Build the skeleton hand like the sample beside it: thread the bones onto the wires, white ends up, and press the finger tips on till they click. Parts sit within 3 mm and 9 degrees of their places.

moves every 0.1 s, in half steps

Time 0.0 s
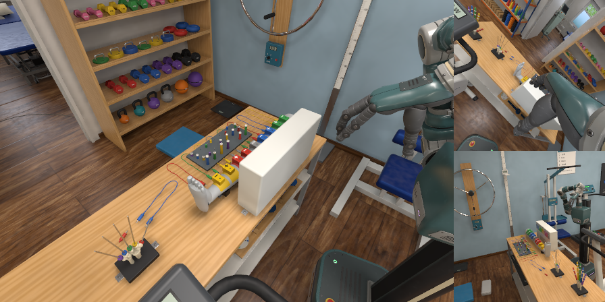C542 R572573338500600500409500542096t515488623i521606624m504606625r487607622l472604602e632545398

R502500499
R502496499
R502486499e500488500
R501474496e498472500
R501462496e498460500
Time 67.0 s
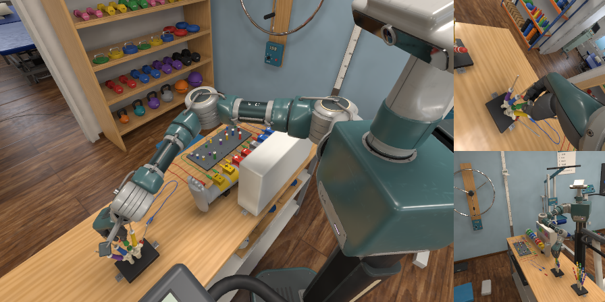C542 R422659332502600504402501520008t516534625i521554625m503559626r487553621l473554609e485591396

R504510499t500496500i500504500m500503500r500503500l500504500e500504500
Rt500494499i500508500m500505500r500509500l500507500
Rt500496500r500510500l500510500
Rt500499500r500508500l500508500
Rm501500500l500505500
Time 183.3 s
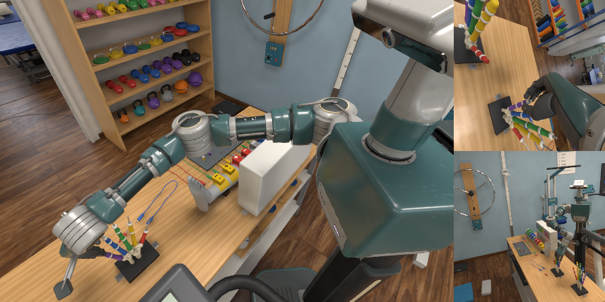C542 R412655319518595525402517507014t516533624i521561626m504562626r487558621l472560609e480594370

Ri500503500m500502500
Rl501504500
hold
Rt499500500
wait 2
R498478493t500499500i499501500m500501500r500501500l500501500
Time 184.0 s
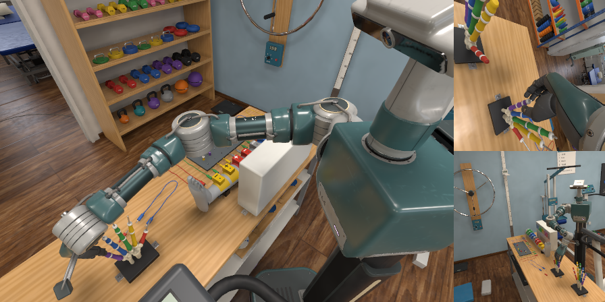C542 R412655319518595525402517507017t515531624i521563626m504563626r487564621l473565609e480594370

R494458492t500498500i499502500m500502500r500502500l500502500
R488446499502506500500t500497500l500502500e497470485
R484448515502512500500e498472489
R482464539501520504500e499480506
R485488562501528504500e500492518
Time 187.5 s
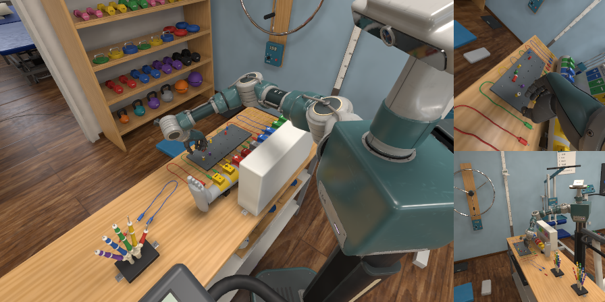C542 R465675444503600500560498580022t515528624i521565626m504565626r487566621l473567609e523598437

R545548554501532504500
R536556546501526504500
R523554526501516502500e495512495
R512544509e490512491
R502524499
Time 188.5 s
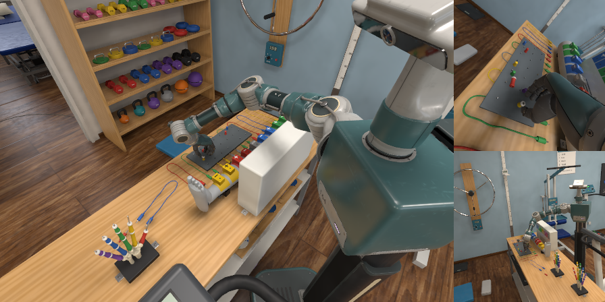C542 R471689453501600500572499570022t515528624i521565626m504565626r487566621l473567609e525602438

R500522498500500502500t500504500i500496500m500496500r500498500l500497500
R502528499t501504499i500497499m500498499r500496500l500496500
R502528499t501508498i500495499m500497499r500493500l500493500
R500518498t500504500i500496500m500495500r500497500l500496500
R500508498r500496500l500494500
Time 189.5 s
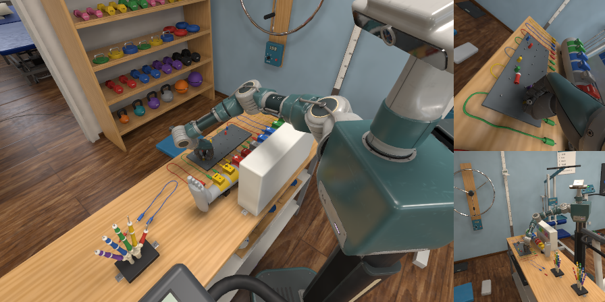C542 R471695453500600500572500570006t515535625i521555626m504556626r487554621l472553610e523605436

R500480498t501510497i500497498m501498498
R501458496t501512496
R497438485500494500500t500508498
R491428471501484502500m500496498
R483434453501476502500i500495498
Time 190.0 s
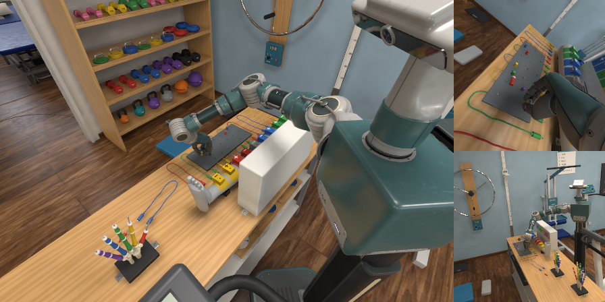C542 R469682449499600501566500575005t515537624i521556625m504557626r487551621l472553610e526600439

R477446441501470502500t500508498
R473452434501466502500t500509497m500495498
R473452432501464504500
R473454432501464504500e488486497
R475454434501464502500
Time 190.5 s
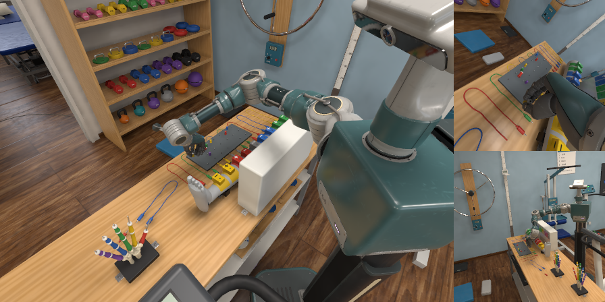C542 R462670432496600501539501592004t516537624i521555625m504557626r487551621l472553610e525597439

R473454432501464502500
R473454432501464504500
R475454432501464504500
R475454432501464502500
R473456432501464502500
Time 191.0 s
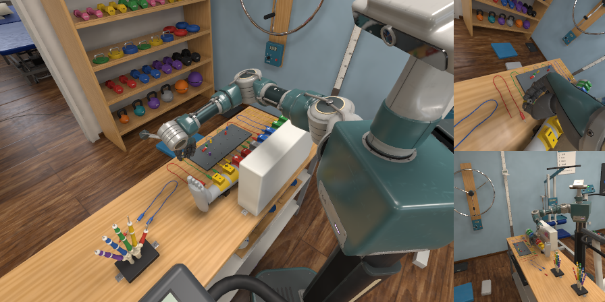C542 R454658414493600500507500600004t516537624i521555625m504557626r487551621l472553610e521595437

R474458430501466504500
R476462428501466504500e475488486
R476464428501464502500
R477466426501464502500
R477468425501464504500
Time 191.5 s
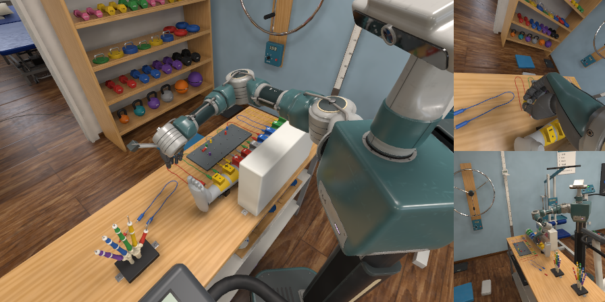C542 R447648395490600499474499597004t516537624i521555625m504557626r487551621l472553610e513593432

R477470425501464504500
R478474423501464504500
R478476421501464504500
R478478421501464502500e469492474
R480480421501466502500e468488472
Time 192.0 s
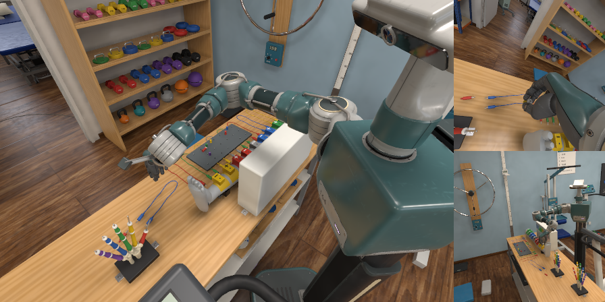C542 R440642374488599497444496583004t516537624i521555625m504557626r487551621l472553610e505592425

R479482419501466504500
R479482419501464504500
R479480419501464504500
R480480419500464502500
R480482421500464502500e475488469
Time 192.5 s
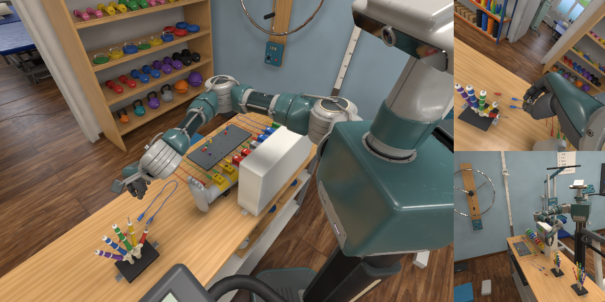C542 R434637353488599493420494560004t516537624i521555625m504557626r487551621l472553610e497591416

R481484427501468504500
R484488439501474504500t500509497m501494497
R489502458500482502500
R494514474500490502500
R499514487
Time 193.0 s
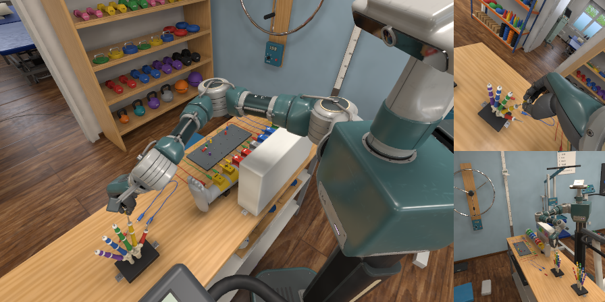C542 R430638341487599491411492545004t516537624i521555625m504557625r487551621l472553610e492590410

hold
hold
hold
R502502500498498500500
R500506500497498497500
R500508498
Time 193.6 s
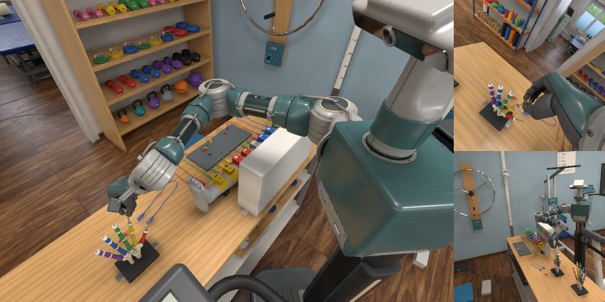C542 R430639341488599490411494544004t516537624i521555625m504557625r487551621l472553610e493591410

R501510496
R501512496
R501512496
hold
R502502499
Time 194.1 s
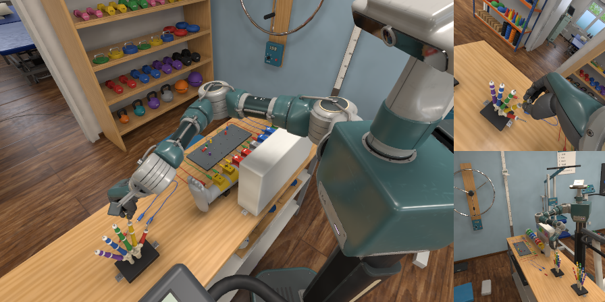C542 R430641341488599490410494544004t516537624i521555625m504557625r487551621l472553610e492592410

hold
hold
R503500497
R501510496
R499522496t500507498i499496499m500496498
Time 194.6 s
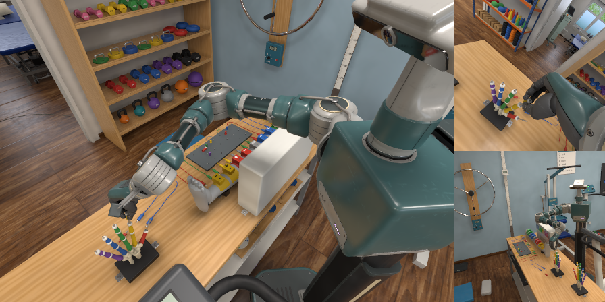C542 R430642340488599490410494544004t516537624i521555625m504557625r487551621l472553610e492593410

R499528496t500502499i500499499m500498499
R499526496t500499500i500501500m500501500r500501500l500501500
R501516496t500499500m500501500r500502500l500502500
Rt500499500i500502500m500502500r500503500l500503500
Rt500498500i500503500m500503500r500503500l500503500
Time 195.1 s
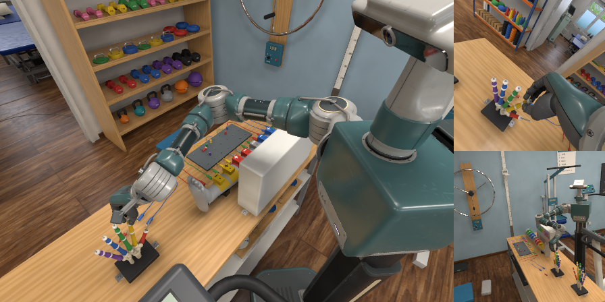C542 R429647340488599490410494544008t516535624i521557625m504559626r487553621l472555610e492595409

Rt500496500i500505500m500505500r500504500l500504500
Rr500504500l500504500
Rr500509500l500507500
Rl500507500
Ri500501500
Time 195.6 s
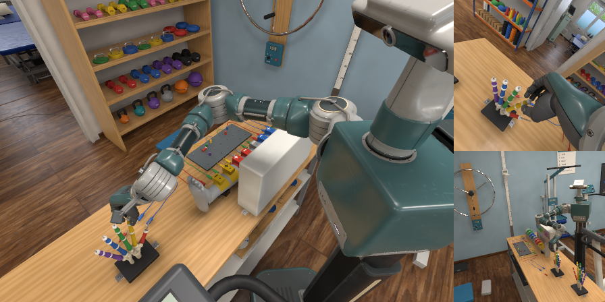C542 R429647340488599490410494544016t516531624i521562625m504563626r487563621l472564610e492595409

Rt499499500
hold
hold
R504482501i500501500l500501500
R507464506t500499500r500501500e503480511
R512458519500502500500e509474521
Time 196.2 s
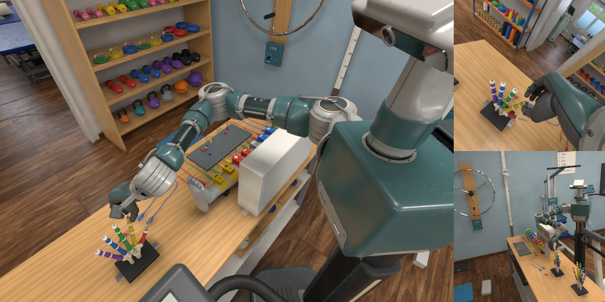C542 R430643341488599490411494544018t515530624i522563625m504563626r487564621l472566610e493594410

R516468535500506500500
R521488557500510498500
R525506574501512496500
R528514589501514496500
R531514594500516498500e557498561
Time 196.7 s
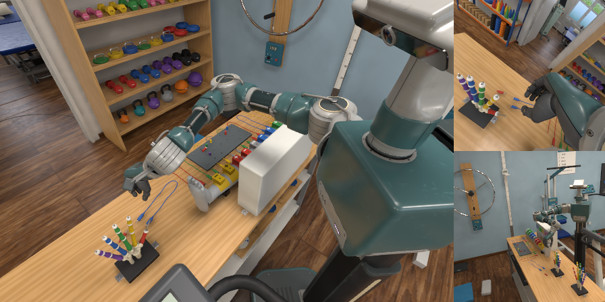C542 R436642360489599491416495553018t515530624i522563625m504563626r487564621l472566610e501592421

R534516599500518498500e560492558
R534518599501518496500e561490554
R532518598501516496500
R532518596503516497500
R534520597503518497500
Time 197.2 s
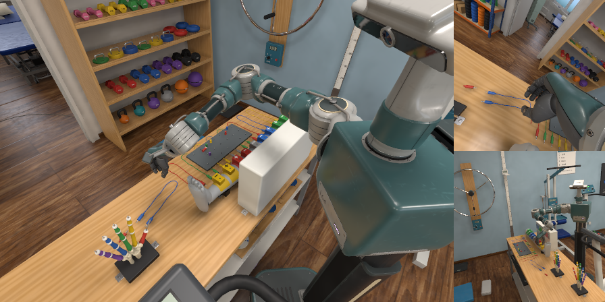C542 R444647387490599494425497566018t515530624i522563625m504563626r487564621l472566610e518590436

R534522597501518496500
R534524597501516496500
R535526595503516497500
R535528595503518497500
R535530595500518498500
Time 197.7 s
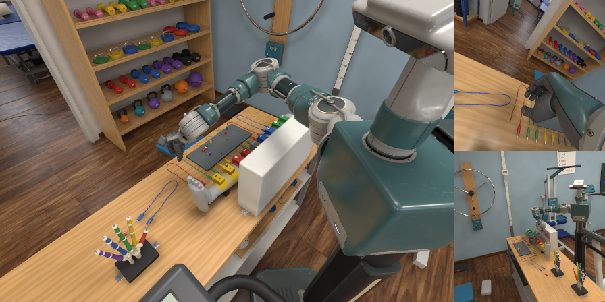C542 R453654413493600496436499577018t515530624i522563625m504563626r487564621l472566610e535589444

R535532595500516498500
R535532593501516496500
R536532591503518497500
R536534591503518497500
R535536593503516497500
